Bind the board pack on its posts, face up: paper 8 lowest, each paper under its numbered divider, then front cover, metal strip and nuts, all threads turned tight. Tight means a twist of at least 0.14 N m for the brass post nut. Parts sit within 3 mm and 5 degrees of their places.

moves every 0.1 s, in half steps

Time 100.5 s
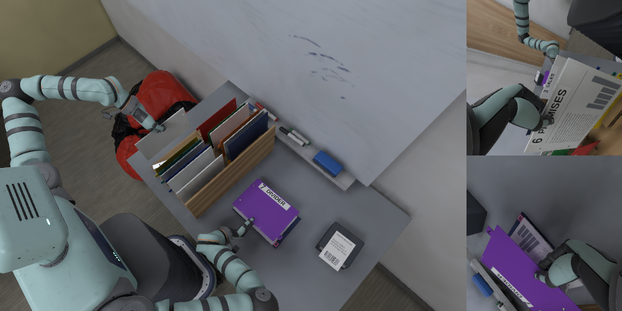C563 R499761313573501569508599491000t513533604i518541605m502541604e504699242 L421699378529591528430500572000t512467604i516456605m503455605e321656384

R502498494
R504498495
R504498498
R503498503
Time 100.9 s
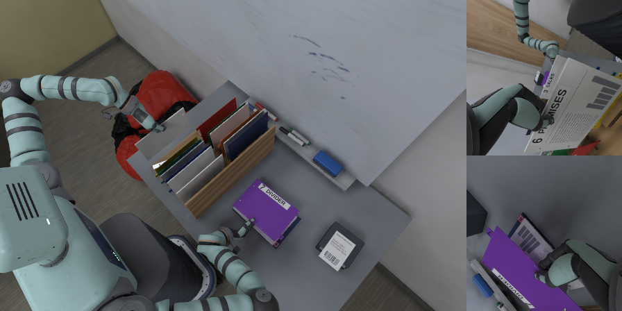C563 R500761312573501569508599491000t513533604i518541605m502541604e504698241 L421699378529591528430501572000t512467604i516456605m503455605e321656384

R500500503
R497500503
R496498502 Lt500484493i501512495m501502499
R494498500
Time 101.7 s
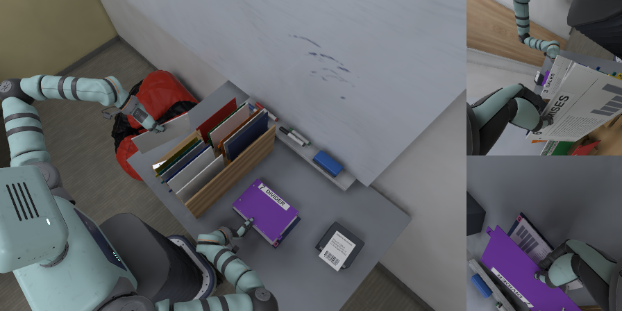C563 R499762313573501569508599491000t513533604i518541605m502541604e504699242 L421699378529591528430501572000t510467604i518457605m503453606e321656384

Li499508496
Lt503486494i499511495
hold
hold
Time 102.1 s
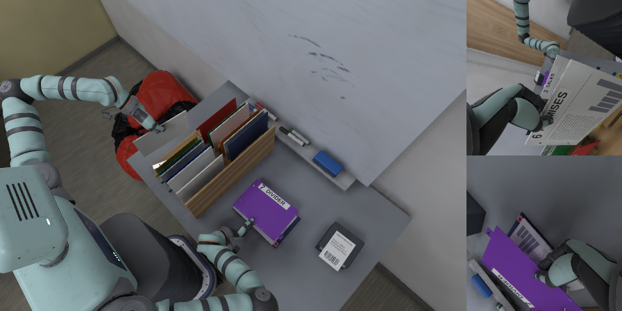C563 R499762313573501569508599491000t513533604i518541605m502541604e504699242 L421699378529591528430500572000t511467604i518456605m503453605e321656384

R500502497502500504500 L518478489498494499500
R500508497503500505500 L540454479494488498500
R500506497502500504500 L562432469491482495500
R498504499502500504500 L580414461491476492500
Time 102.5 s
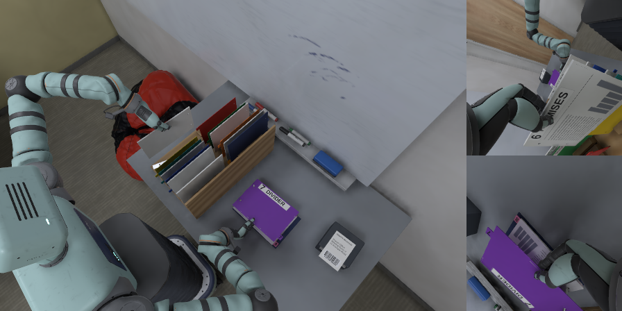C563 R499764313573502569505600492000t513533604i518541605m502541604e504699241 L429691374529592527425505565000t511467604i517456605m503453605e328655386

R498502499 L591406454489472491500
R498502496498500499500 L592406453489470488500e593460507
R500506497484494494500 L592406453489470488500t504484494e593452497
R500512500468490491500i497479488m503491495 L592406453489470488500
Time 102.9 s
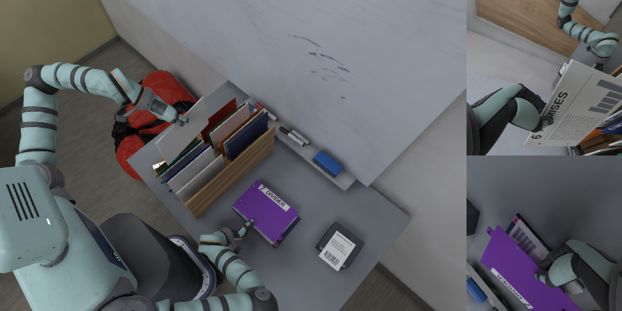C563 R499766313572505570506599487000t513533604i518541605m502541604e504699243 L449671365529592525413515546000t511467604i517456605m503453605e349646388

R499510502463496505500 L592408453491470486500
R499506502463504524500 L595410453492470485500
R500502500465510533500 L595412453493470483500
R500500500470512537500e507452522 L594412450493468483500
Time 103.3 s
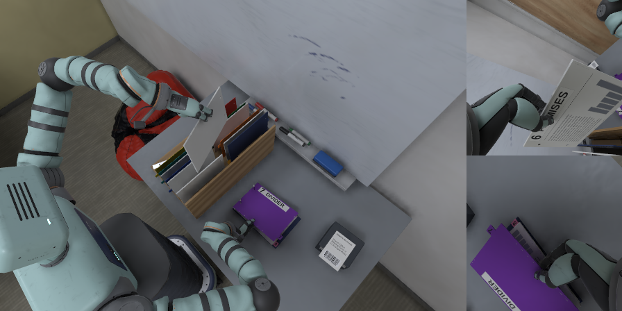C563 R499769313569533564493592461000t513533603i518541605m502541604e505693248 L471651355532591526406526524000t511467604i517456605m503453605e371634380

R502500501476510540500 L596414448493468483500
R502498501482506542500t501522490i498482492m502493496 L597416450495470482500
R503496503487504536500t500508498i499493498m501498499 L599420451496468480500
R503494503491502529500t500499500i500499500m500501500 L593424454497468482500
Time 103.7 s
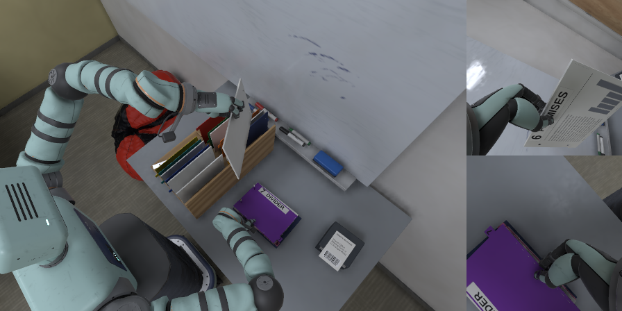C563 R500770313560558555467580450000t513533604i518543606m502541604e506685249 L490635345535589529407536503000t511467604i517456605m503453605e392624362

R500496500496502526500t500499500i501500500 L574438464498476485500
R497496495500502521500t500499499i500500499m500501499 L551458475499484489500
R491496492504500511500t500499499i500500499m500502499 L523476489501490493500
R485498490t500496499i500508500m499507499 L503490500
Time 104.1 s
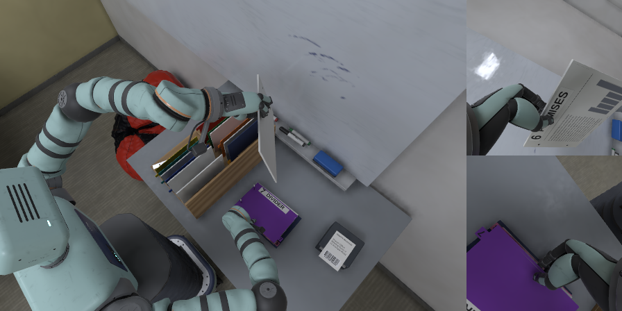C563 R499770312549569553453573450003t513529604i518545606m501544605e507684246 L506624337537587533411543486000t511467604i517456605m503453605e403621346

R479500482505500494500t500494500i500510499m500509499
R476498473511500488500t500495501i500506500m501507501
R480488474516500485500t500493501i499507500m502508501 Lt505484494i500510496
R487478475517500483500t500496501m502505501
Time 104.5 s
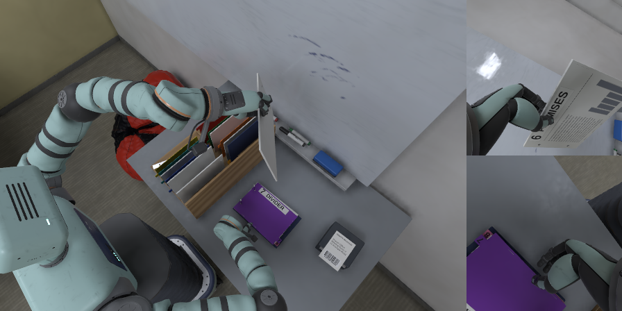C563 R495769308554561558459580456018t513523604i518553605m502553605e508685241 L506624338538586534411544486000t511467604i517456605m503453605e403621346

R488468474521500479500t500499501i500503500
R485464471525500477500
R486466474524500479500t500501500
R489472479519500482500
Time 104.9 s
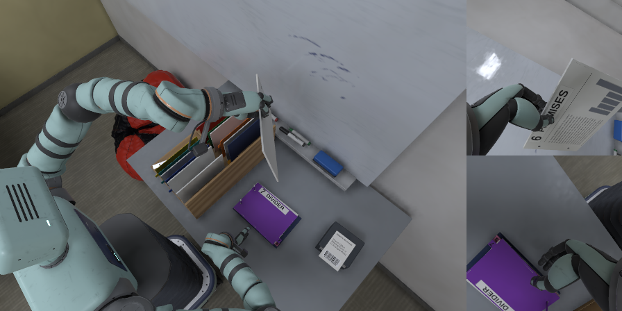C563 R493762302562540567472591470022t513522605i518556605m503557605e508687232 L506624337538586534411544486000t512467604i519456605m503453605e403621346

R492484491511500491500
R497494497
hold
hold
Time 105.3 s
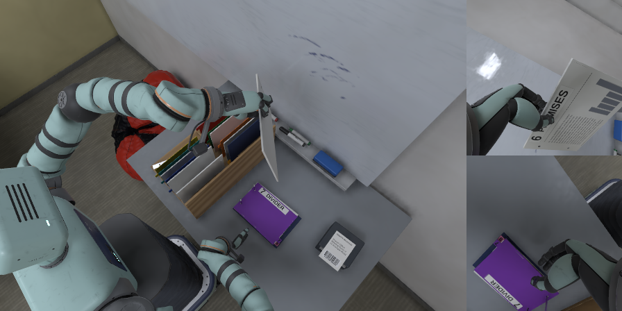C563 R493760301564535569476594475022t513522605i518556605m503557605e508688229 L506624338538586534411544486000t512467604i519456605m503453605e403621346

hold
hold
R496496499 L493496499
R494496500 L492494501
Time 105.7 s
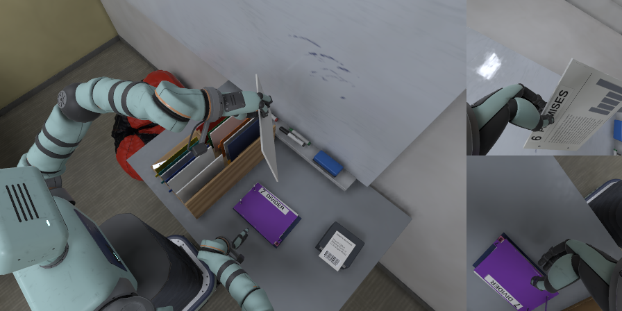C563 R492760301564535569476594475022t513522605i518556605m503557605e508688229 L506624337538586534411544487000t512467604i519456605m503453605e403621346

hold
L494496500
hold
hold
R500482506508504491500
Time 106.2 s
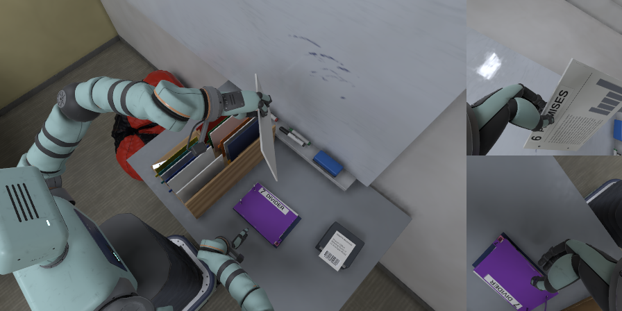C563 R493760301564534569477594476022t513522605i518556605m503557605e508688230 L505624338538586534411544486000t512467604i519456605m503453605e403621346

R505464512517508480500
R510448519525512471500 Lt505484493m500505498
R513434527532514464500
R515426532534516458500
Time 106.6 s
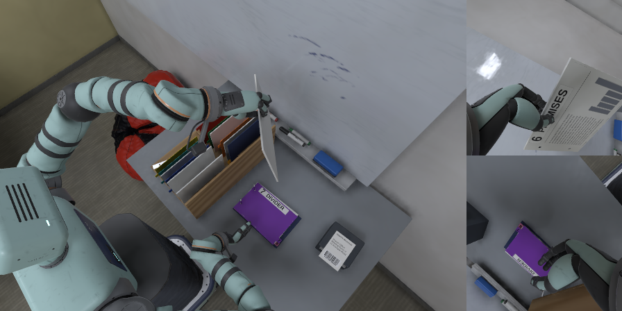C563 R496747306575504566498600496022t513522605i518556605m503557605e507692231 L505624338538586534411544486000t513467604i519456605m503453605e403621346

R516424530534518455500
R518424531534518455500
R518424531532516454500
R518424531529516451500
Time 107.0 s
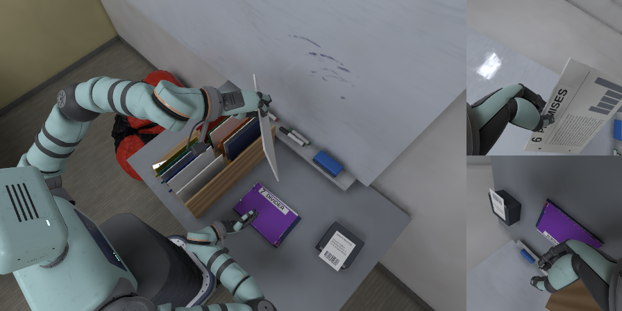C563 R501729312577463552532593518022t513522605i518556605m503557605e504701236 L505624338538586534411544486000t513467604i519456605m503454605e403621346

R521424531528518450500
R521424531526518449500e490514542
R519422533524518449500e492502546
R521422534521516449500e495494546
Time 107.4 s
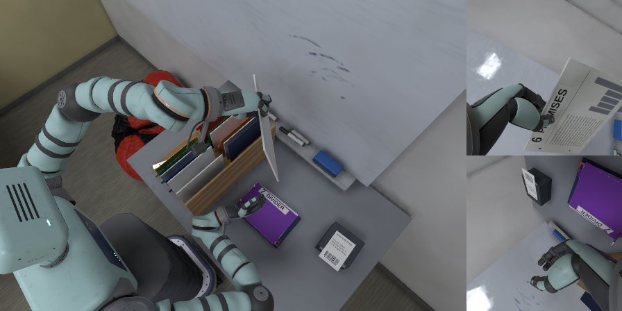C563 R506711319561428532567569527022t513522605i518556605m503557605e501704245 L505624338538586534411544486000t513467604i519456605m503454605e403621346

R523424531519516448500e496486544
R523422531519516448500e497478546
R523420531516516448500
R523420531514516448500
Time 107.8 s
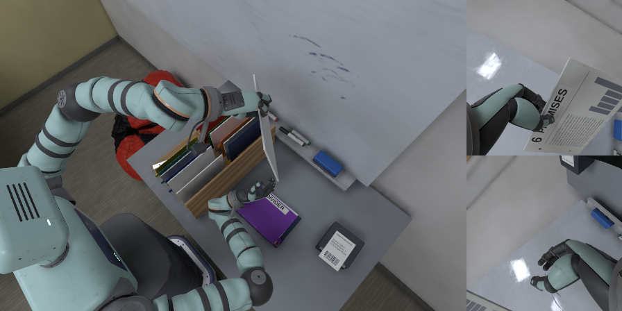C563 R510696325535408516589538525022t513522605i518556605m503557605e501700254 L505624338538586534411544486000t513467604i519456605m503454605e403621346

R523420531511516448500
R525420530509516447500
R523418528506516447500
R522418527504516450500
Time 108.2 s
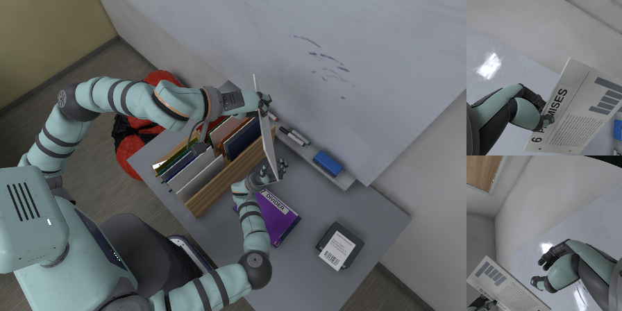C563 R515676332491401507599492512022t513522605i518556605m503557605e500691264 L505624338538586534411544486000t513467604i519456605m503454605e403621346

R517420523503514457500e493450539
R505426515502510473500e496450526
R492432509501506487500
R486442504
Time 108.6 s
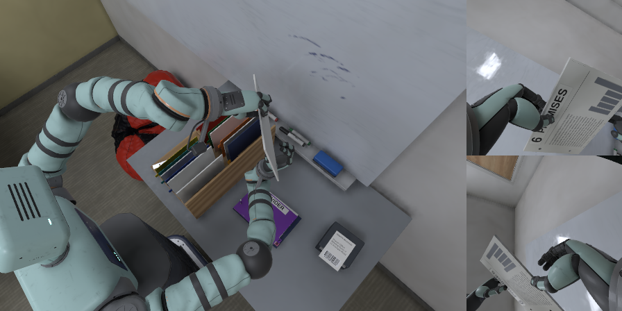C563 R516661335473404506596473505022t513522605i518556605m503557605e500680269 L505624338538586534411544486000t513467604i519456605m503454605e403621346

R486454501t500503500i500497500m500498500 Lt504485494i498512495
R489468501t500505500i500495500m500496500
R492478501t500505500i500494500m500496500
R494488500t500505500i500494500m500495500
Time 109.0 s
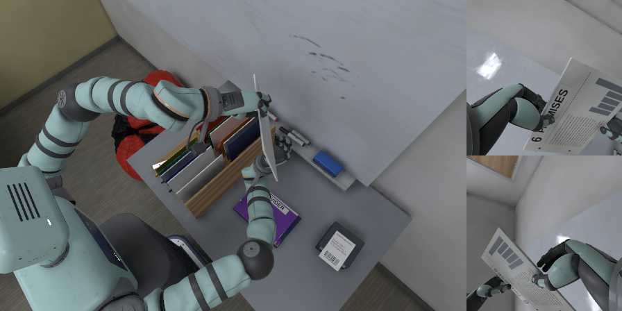C563 R514656336474404507596474506014t513526605i518552606m503553605e500675268 L505624338538586534411544486000t513467604i519456605m503454605e403621346

R494494500t500505500i500494500m500495500
Rt500505500i500494500m500495500
Rt500505500i500494500m500495500
Rt500505500i500495500m500495500
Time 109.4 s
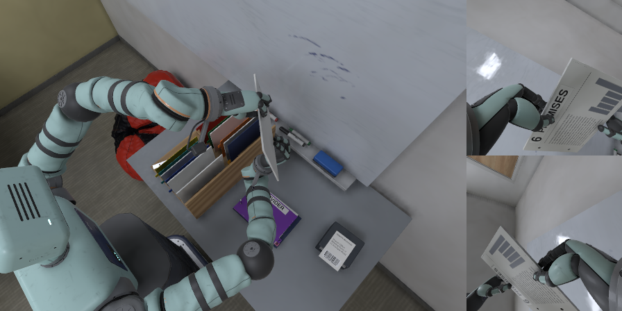C563 R514655336474404507596474506003t513531605i518546606m503547605e500675268 L505624338538586534411544486000t513467604i519456605m503454605e403621346

Rt500500499i500498499m500495500
Rt500503499i499496499m501500500
Rt501515494i499490496m500498498
Rt503528488i498484493m501494496
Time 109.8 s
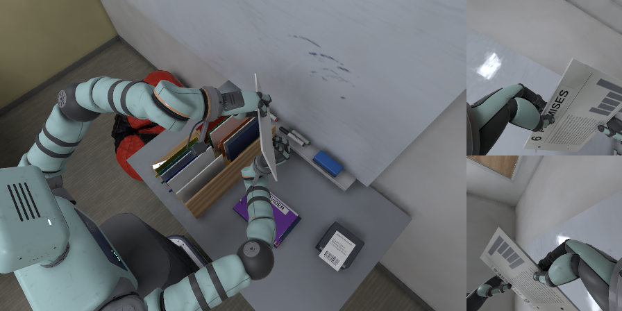C563 R514655336474404507596474506000t513532604i518543606m503545605e500675268 L505624338538586534411544487000t513467604i519457605m503454605e403621346

Rt505533483i497479489m500491495
Ri497478488 Lt504488496i498508496m501504499
Rt504530483i497477488 Lt501496499i499503499m500501500
Lt500501500i500499500m500499500
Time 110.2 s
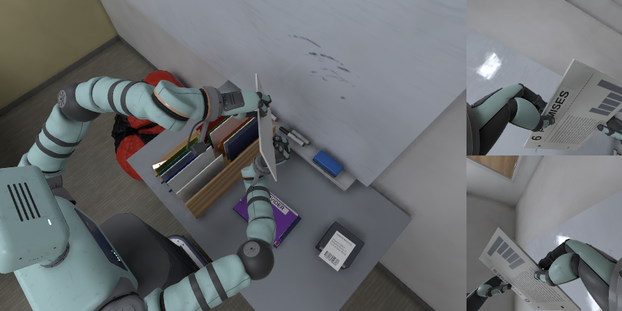C563 R514655336474404507596474506000t512533604i518543606m502544604e500675268 L505624338538586534411544487001t512468604i519456605m503453606e403621346

Rt505531483m502491495 Li501499500
Lt500501500i501498500m500498500
Lt501502500i500497500m500497500
Lt501505500i500493500m500494500
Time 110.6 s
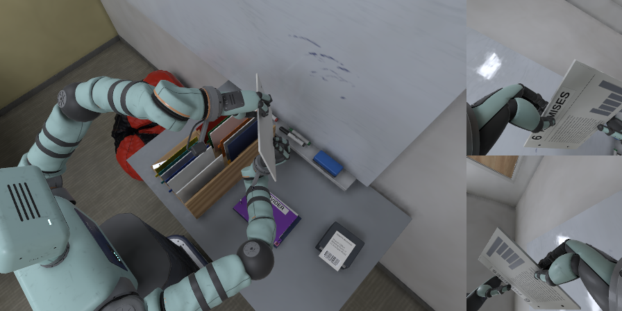C563 R514655336474404507596474506000t512534604i518543606m503545605e500675268 L505624338538586534411544486005t512470605i519454605m503451606e403621346

Lt501506500i499493500m500496500
Lt500506499m500497500
Lt500502500i499497500
L496496499
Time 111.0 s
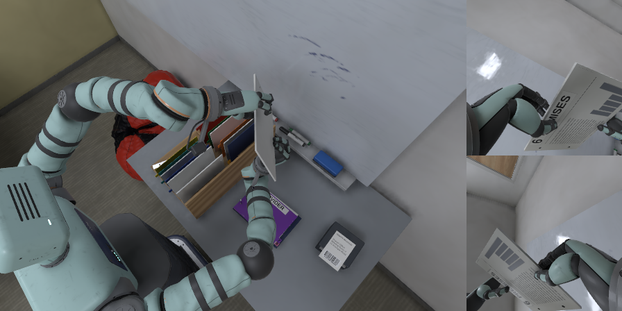C563 R514656336474404507596474506000t512534604i518543606m503545605e500675268 L505624338538586534411544486017t513476604i518447605m503447605e403621346

L490482494t500499500
R496498499 L479470487
R492512493499496510500 L464474490500506500500e477482511
R486532488497492521500 L449492495502512501500
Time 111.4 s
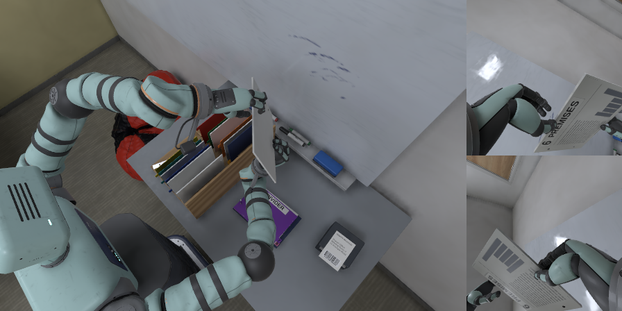C563 R514658335479402507598479508000t512534604i518543606m503545605e501676268 L500620336539586533411544489016t513476604i518447605m503447605e400618346

R482556484494488534500 L435534510503518503500t500499500
R480574480493486544500 L425578525503526503500
R479584479492486549500 L421600532502530504500
R477586477491484550500e501552472 L422608535503530505500
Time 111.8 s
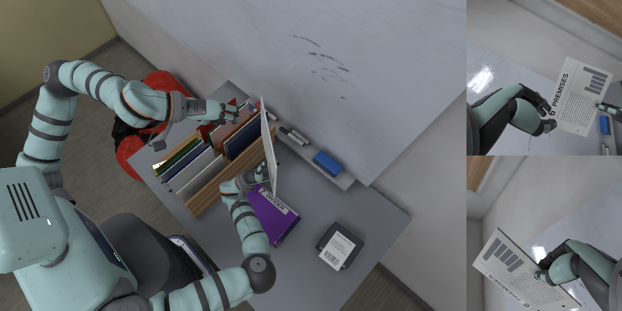C563 R511673331508401511598509517000t512534604i518543606m503545605e502686261 L487634340543586528410543505015t513475604i518447605m503447605e385624366

R477586475488484550500e501544469 L421610532503530505500
R478584470486484549500e501542466 L422610528503532505500
R478584470485484548500e502538464 L422610528505530504500
R481586473480484547500e501530466 L425610530506530505500
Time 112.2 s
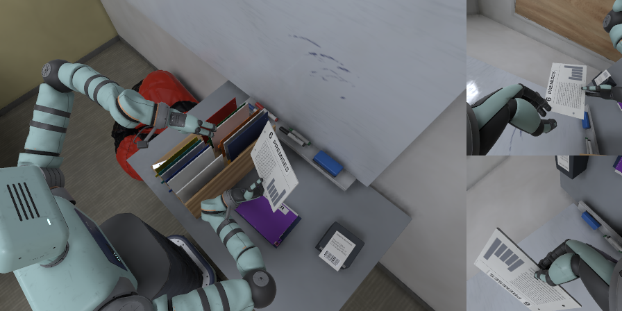C563 R507696325546415528581552526000t512534604i518543606m503545605e503696253 L468662348547586521414540530015t513475604i518447605m503447605e368639383

R483586474479484545500e502520464 L428612530505530504500
R483588471478484547500e503510466 L427612529505530504500
R483590471475484544500e506502468 L427612529505530504500
R484590473473484543500e508492473 L428612527505528504500
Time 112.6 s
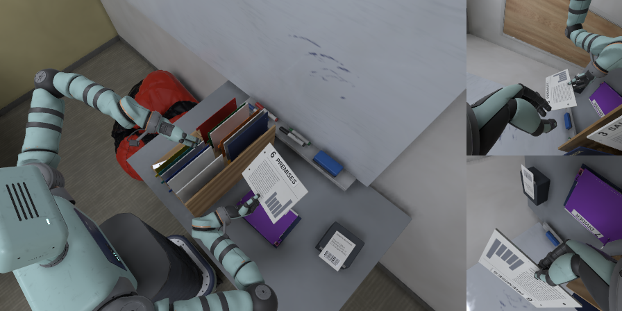C563 R505715321564439546558578523000t512534604i518543606m503545605e503699245 L455683353549586514421538548015t513475604i518447605m503447605e349654390

R484588473470484543500e510482477 L430614529504528501500
R487588473469484542500e511476481 L434612527504528501500
R488590474469486539500e510476485 L443604522504522501500
R490588475470486535500e508478491 L457592518504518501500
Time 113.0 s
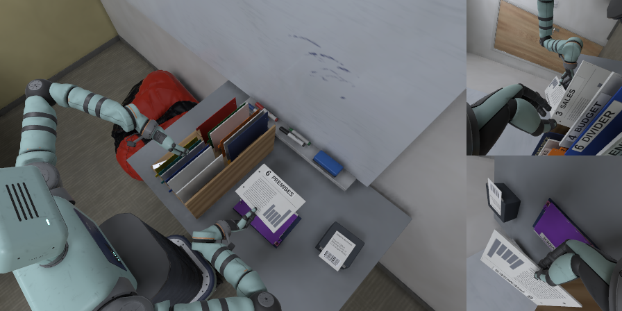C563 R501740315572478566525597505000t512533604i518543606m503545605e506695240 L439711360551586506432536565015t513475604i518447605m503447605e334664390

R492578482478490526500 L475566510
R496562489487494515500 L490540502503504500500
R500544494493496508500 L497516497
R500526497
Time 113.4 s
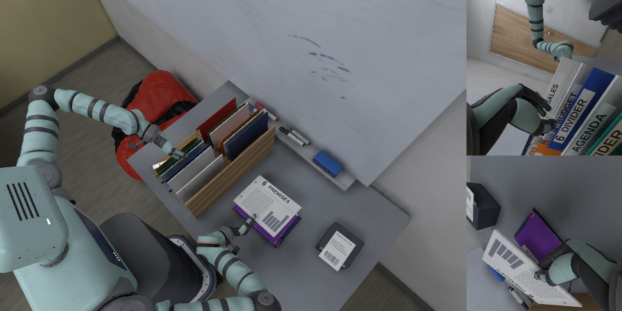C563 R501754313570492571514599497000t512533604i518543606m504545605e505695240 L437719361551586505435535567015t513475604i518447605m503447605e332671389

R498510499
hold
R498498499 L500498497
hold
hold
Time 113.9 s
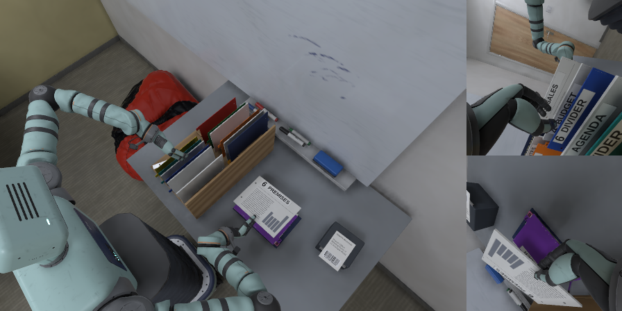C563 R501755313570492571514599497000t512533604i518543606m504545605e505696240 L437719361551586506435535567015t513475604i518447605m503447605e332671389

hold
R500496497 L501496496
hold
R500496497
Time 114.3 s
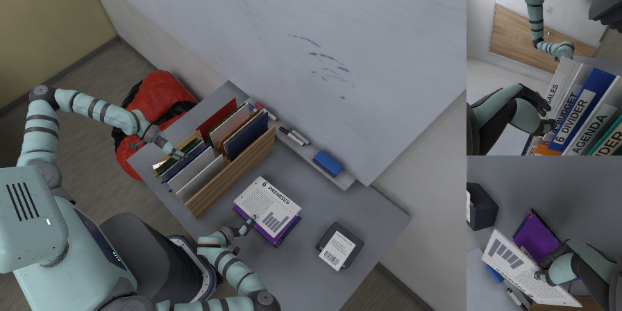C563 R501755313570492571514599497000t512533604i518543606m504545605e505696240 L438719361551586506435535567015t513475604i518447605m503447605e332670390

L500498497
hold
hold
R500498497502500501500 L501510496
R500502497505500504500 L504524493
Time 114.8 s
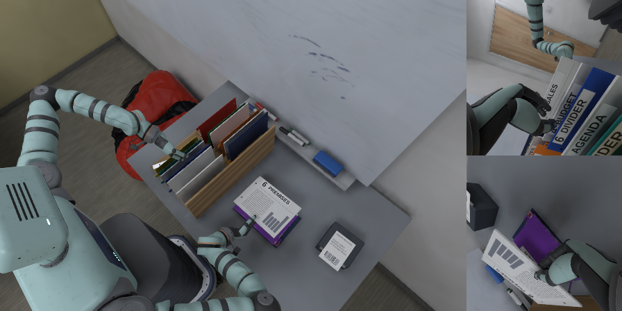C563 R501755313570492571514599497000t512533604i518543606m504545605e505696240 L438719361551586506435535567015t513475604i518447605m503447605e333671390

R500504497506498508500 L505532494
R500506494508496509500 L505534491
R500508494508496509500 L504528493
R500508494508496509500 L504524493
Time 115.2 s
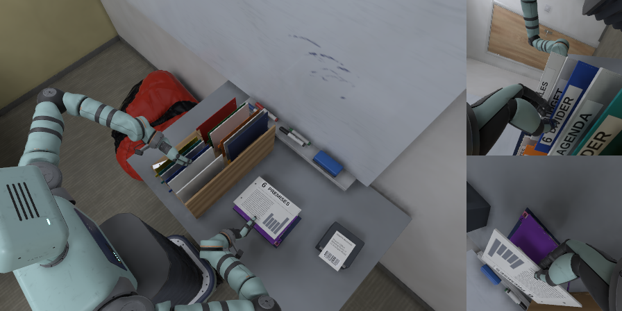C563 R501757312570493572508600502000t512533604i518543606m504545605e506695237 L439727359551586505435535567015t513475604i518447605m503447605e335675390

R500504494506496508500 L500520494
R500502494503498505500 L500516497
R500500497503500503500 L500508497
hold
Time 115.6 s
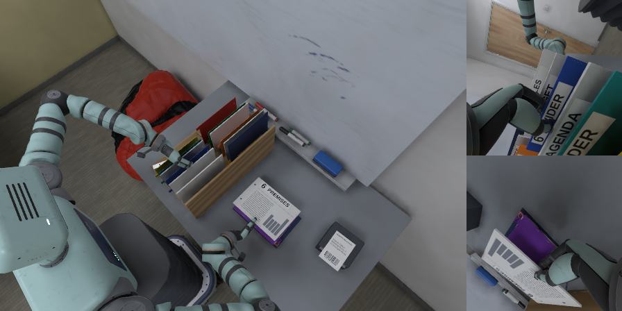C563 R501758312569494573502600506000t512533604i518543606m504545605e506695236 L439732359551586505435535567015t513475604i518447605m503448605e336678390

hold
R498496499 Lt500498500i500502500m500503500
Lt500496500i500505500m500505500
Lt500496500
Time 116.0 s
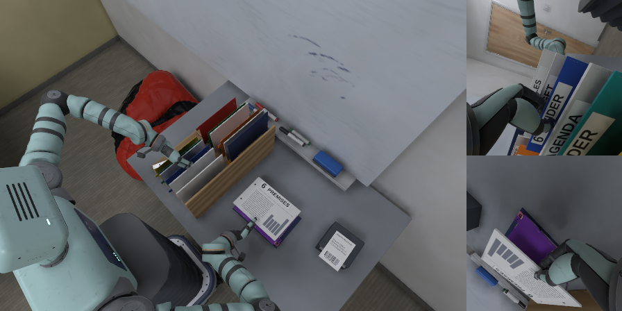C563 R501758312569494572502600506000t512533604i518543606m504545605e506695236 L439732359551586505435535567013t513474604i518448605m503449605e336678390

Lt500496500i500505500m500505500
Lt500496500i500505500m500505500
Lt500496500i500505500m500505500
Lt500499500i499505500m500502500
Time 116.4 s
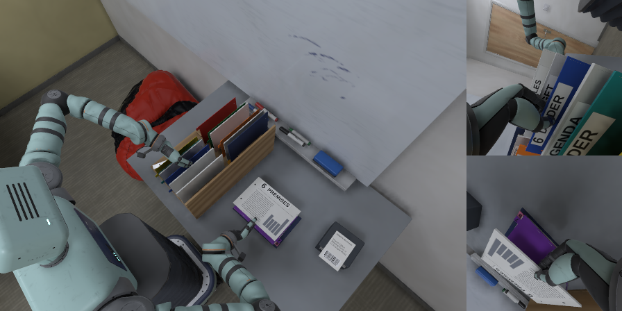C563 R501758312569494572502600506000t512533604i518543606m504545605e506695236 L440732359551586506435535567002t513469605i518455606m503455606e336678390

Lt500495498i499503498m501502498
Lt501488495i499506496m501504497
Lt502483493i499508495m501506497
Lm500506497
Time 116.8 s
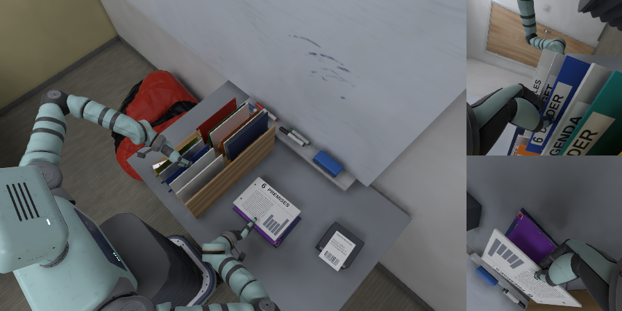C563 R501758312569494572502600506000t512533604i518543606m504545605e506695236 L440732359551586506435534567000t513467603i517457604m504455605e336678390

Lm500507497
Lt502486495
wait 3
Rt506530483
hold
hold
R498498499501498498500 L501482496506500508500e517466505
